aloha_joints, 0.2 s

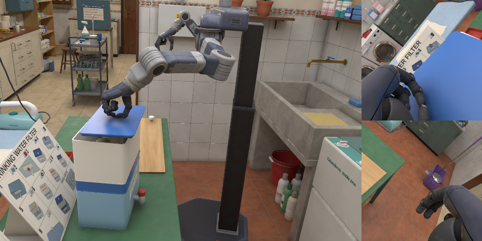R joints 82 59 -48 118 76 -101 -3, 387 -335 400, 0 0 -100, 94 33 0, 53, tips 15 13 124, 24 81 126, 7 81 125, -10 40 66, -21 39 59. L joints 100 84 -75 46 109 -74 -63, 325 721 346, 6 5 -100, -100 7 -6, 0, tips 19 -36 106, 21 -54 108, 7 -45 62, -10 -43 56, -22 -42 51. Torso joints 745. Base. Camera -23 1652 740, 13 -92 -37, -98 -16 6
[1.738, 1.464, -1.305, 0.809, 1.898, -1.288, -1.100, 0.00, 0.019, -0.036, 0.106, 0.021, -0.054, 0.108, 0.007, -0.045, 0.062, -0.010, -0.043, 0.056, -0.022, -0.042, 0.051, 1.435, 1.032, -0.842, 2.053, 1.319, -1.761, -0.045, 0.55, 0.015, 0.013, 0.124, 0.024, 0.081, 0.126, 0.007, 0.081, 0.125, -0.010, 0.040, 0.066, -0.021, 0.039, 0.059, 0.745, 0.000, 0.000, 0.000]

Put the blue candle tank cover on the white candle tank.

[1.724, 1.450, -1.308, 0.849, 1.873, -1.253, -1.075, 0.00, 0.020, -0.043, 0.102, 0.021, -0.047, 0.103, 0.007, -0.045, 0.062, -0.010, -0.043, 0.055, -0.022, -0.042, 0.051, 1.437, 1.031, -0.841, 2.055, 1.320, -1.762, -0.045, 0.55, 0.015, 0.013, 0.124, 0.025, 0.081, 0.126, 0.007, 0.081, 0.125, -0.010, 0.040, 0.066, -0.021, 0.040, 0.059, 0.745, 0.000, 0.000, 0.000]
